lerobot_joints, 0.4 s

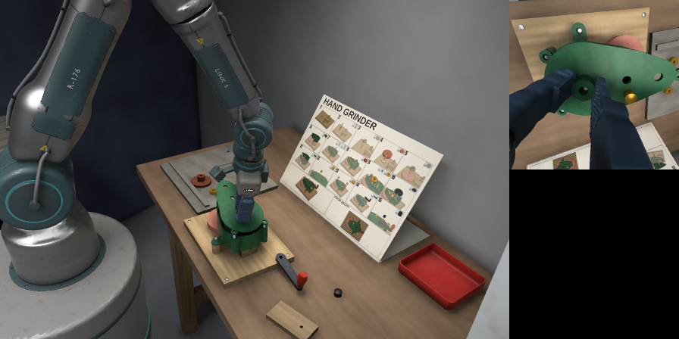R joints 29 24 129 28 30 -8, 412 -145 136, 10 22 -97, 71 67 22, 25. Torso joints 257. Base. Camera -213 -674 759, 66 52 -54, 62 -78 1
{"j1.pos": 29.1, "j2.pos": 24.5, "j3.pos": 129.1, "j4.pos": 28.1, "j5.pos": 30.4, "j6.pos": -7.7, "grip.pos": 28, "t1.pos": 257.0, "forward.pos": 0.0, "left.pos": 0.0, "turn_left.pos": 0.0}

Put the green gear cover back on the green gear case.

{"j1.pos": 23.5, "j2.pos": 23.7, "j3.pos": 129.4, "j4.pos": 11.5, "j5.pos": 27.0, "j6.pos": 12.0, "grip.pos": 12, "t1.pos": 257.1, "forward.pos": 0.1, "left.pos": -0.2, "turn_left.pos": 0.0}
